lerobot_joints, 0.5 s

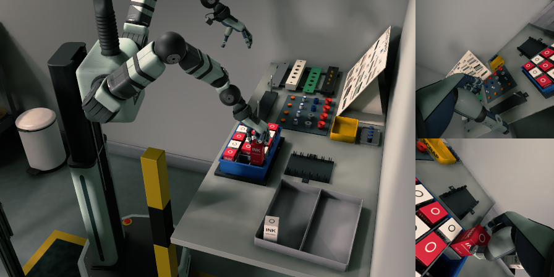R joints 134 2 30 103 40 2 17, 561 -126 147, 0 -1 -100, 96 -27 0, 22, tips 13 15 105, 13 62 105, 6 38 53, -9 36 47. L joints 170 36 34 117 51 -19 -19, 469 228 344, 0 0 -100, -100 0 0, 81, tips 13 10 103, 18 -89 104, 3 -89 105, -11 -90 102. Torso joints 762. Base. Camera 543 -1395 1076, -10 81 -58, 99 10 -3
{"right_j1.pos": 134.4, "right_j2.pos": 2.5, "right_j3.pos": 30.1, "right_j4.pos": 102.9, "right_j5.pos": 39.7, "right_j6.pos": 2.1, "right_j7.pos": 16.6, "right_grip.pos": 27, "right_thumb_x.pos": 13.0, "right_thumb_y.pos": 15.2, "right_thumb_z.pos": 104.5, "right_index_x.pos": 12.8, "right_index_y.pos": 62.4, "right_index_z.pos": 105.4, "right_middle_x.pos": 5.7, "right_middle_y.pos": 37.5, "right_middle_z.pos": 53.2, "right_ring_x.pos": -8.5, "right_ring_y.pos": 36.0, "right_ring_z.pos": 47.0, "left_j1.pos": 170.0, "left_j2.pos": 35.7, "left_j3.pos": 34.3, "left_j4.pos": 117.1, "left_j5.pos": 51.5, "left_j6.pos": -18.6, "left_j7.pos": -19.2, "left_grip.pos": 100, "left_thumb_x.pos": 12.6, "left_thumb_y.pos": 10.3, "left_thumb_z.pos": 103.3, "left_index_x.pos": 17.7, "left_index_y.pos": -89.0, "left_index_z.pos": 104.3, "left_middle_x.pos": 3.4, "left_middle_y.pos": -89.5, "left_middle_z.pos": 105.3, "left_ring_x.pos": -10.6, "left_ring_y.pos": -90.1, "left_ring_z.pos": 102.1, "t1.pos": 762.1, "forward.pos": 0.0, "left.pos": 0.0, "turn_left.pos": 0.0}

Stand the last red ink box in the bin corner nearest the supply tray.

{"right_j1.pos": 133.2, "right_j2.pos": 1.9, "right_j3.pos": 29.8, "right_j4.pos": 102.8, "right_j5.pos": 39.8, "right_j6.pos": 3.2, "right_j7.pos": 17.4, "right_grip.pos": 9, "right_thumb_x.pos": 14.9, "right_thumb_y.pos": 34.8, "right_thumb_z.pos": 100.6, "right_index_x.pos": 15.1, "right_index_y.pos": 44.1, "right_index_z.pos": 101.3, "right_middle_x.pos": 5.7, "right_middle_y.pos": 37.5, "right_middle_z.pos": 53.1, "right_ring_x.pos": -8.5, "right_ring_y.pos": 36.0, "right_ring_z.pos": 47.0, "left_j1.pos": 170.0, "left_j2.pos": 35.7, "left_j3.pos": 34.3, "left_j4.pos": 117.1, "left_j5.pos": 51.5, "left_j6.pos": -18.6, "left_j7.pos": -19.2, "left_grip.pos": 100, "left_thumb_x.pos": 12.6, "left_thumb_y.pos": 10.3, "left_thumb_z.pos": 103.3, "left_index_x.pos": 17.8, "left_index_y.pos": -89.0, "left_index_z.pos": 104.3, "left_middle_x.pos": 3.4, "left_middle_y.pos": -89.5, "left_middle_z.pos": 105.3, "left_ring_x.pos": -10.6, "left_ring_y.pos": -90.1, "left_ring_z.pos": 102.1, "t1.pos": 762.2, "forward.pos": -0.1, "left.pos": 0.0, "turn_left.pos": 0.0}
